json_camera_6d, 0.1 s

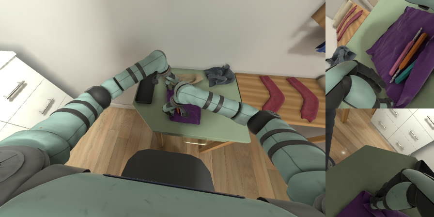R 47 34 602, 29 48 83, -95 2 32, 0, tips 11 35 106, 17 41 105, 2 40 106. L 46 -123 641, -15 38 91, -99 -10 -12, 20, tips 13 -23 104, 18 -55 105, 4 -56 105. Base. Camera 1333, -2 -47 -88
{"right": {"position": [0.047, 0.034, 0.602], "rotation": [-0.135, 0.877, -0.462, -0.947, 0.023, 0.320], "gripper": 0.000, "thumb": [0.011, 0.035, 0.106], "index": [0.017, 0.041, 0.105], "middle": [0.002, 0.040, 0.106]}, "left": {"position": [0.046, -0.123, 0.641], "rotation": [-0.043, 0.921, -0.386, -0.988, -0.096, -0.120], "gripper": 0.020, "thumb": [0.013, -0.023, 0.104], "index": [0.018, -0.055, 0.105], "middle": [0.004, -0.056, 0.105]}, "base": [0.000, 0.000, 0.000]}

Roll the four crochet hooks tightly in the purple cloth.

{"right": {"position": [0.044, 0.031, 0.596], "rotation": [-0.135, 0.875, -0.465, -0.952, 0.016, 0.305], "gripper": 0.000, "thumb": [0.014, 0.050, 0.101], "index": [0.016, 0.031, 0.101], "middle": [0.003, 0.034, 0.103]}, "left": {"position": [0.046, -0.123, 0.641], "rotation": [-0.043, 0.921, -0.386, -0.988, -0.096, -0.120], "gripper": 0.020, "thumb": [0.013, -0.023, 0.105], "index": [0.018, -0.056, 0.105], "middle": [0.004, -0.056, 0.105]}, "base": [0.000, 0.000, 0.000]}
